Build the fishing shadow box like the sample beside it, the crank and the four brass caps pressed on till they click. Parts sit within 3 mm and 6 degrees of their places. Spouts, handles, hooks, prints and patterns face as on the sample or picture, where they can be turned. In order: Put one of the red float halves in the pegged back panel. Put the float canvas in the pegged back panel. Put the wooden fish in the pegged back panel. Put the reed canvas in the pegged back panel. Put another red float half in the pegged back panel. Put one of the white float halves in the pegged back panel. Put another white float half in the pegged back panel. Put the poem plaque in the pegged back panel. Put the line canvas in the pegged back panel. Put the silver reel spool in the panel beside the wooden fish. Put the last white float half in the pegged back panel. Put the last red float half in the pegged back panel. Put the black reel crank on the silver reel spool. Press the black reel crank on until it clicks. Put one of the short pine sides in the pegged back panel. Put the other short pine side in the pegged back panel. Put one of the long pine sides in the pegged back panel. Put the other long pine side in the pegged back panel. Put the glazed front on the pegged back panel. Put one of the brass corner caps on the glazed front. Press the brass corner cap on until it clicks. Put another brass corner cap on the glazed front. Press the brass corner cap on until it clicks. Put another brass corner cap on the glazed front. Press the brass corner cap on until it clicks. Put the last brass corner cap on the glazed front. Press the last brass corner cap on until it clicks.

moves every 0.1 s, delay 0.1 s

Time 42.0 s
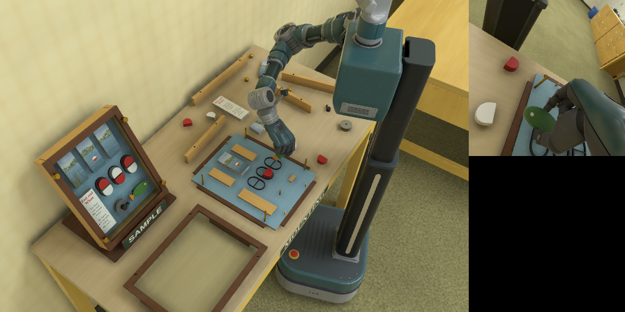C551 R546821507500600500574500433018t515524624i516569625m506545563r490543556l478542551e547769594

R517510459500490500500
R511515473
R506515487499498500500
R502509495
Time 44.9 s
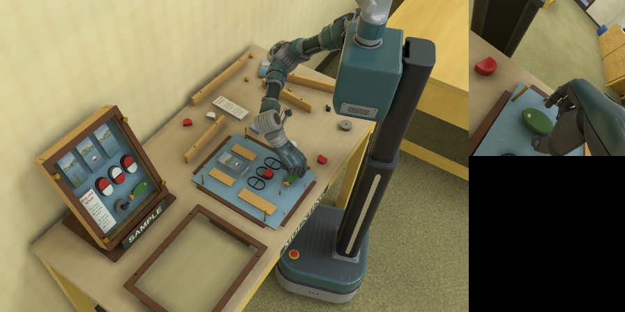C551 R550824497502600497579497439041t515509624i515585626m506544568r490541560l478540555e546771590

R482494555501503501500m500499504r500498503l501499503
R481498558501503501500m500499503r500499503
R481500558501503500500
R480500557501503500500r500500502l500500501
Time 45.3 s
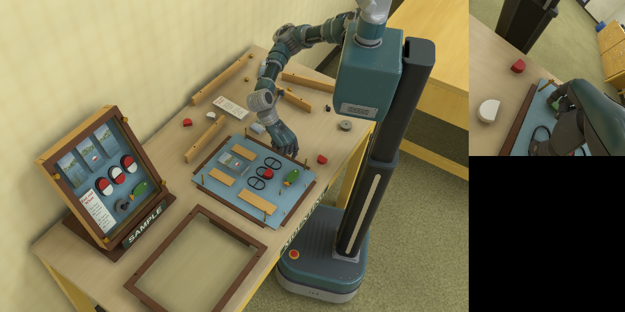C551 R543821519501600498577498437045t515506624i515588625m506543574r490539564l479539558e555764607

R481501557502503500500r500501501l500500501e521478532
R481501557502503501500r500501501
R481502556r500501501
R483505551501502500500
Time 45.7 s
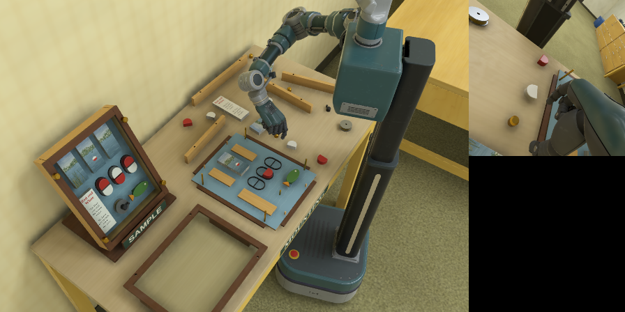C551 R535822543500600499574499433045t515506624i515588625m506543574r490540565l479539559e563756619

R485508544501502500500
R490513531
R494516518
R498512507
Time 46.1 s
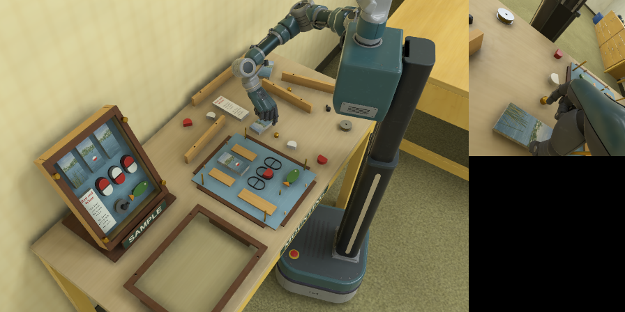C551 R530826559501600499573499432045t515506624i515588625m506543574r490540566l479539559e567754622

hold
hold
hold
R500503499t500505500i500495500
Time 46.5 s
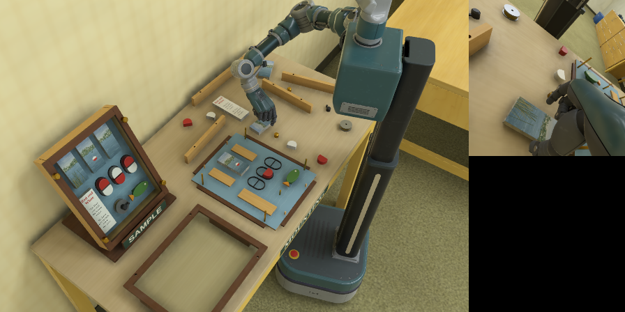C551 R529828560501600500573499432045t515506624i515588625m506543574r490540566l479539559e568755622

R500506498501501501500
R500509498t500505500i500495500
R500510498t500504500i500495500
R500509499t500504500i500495500
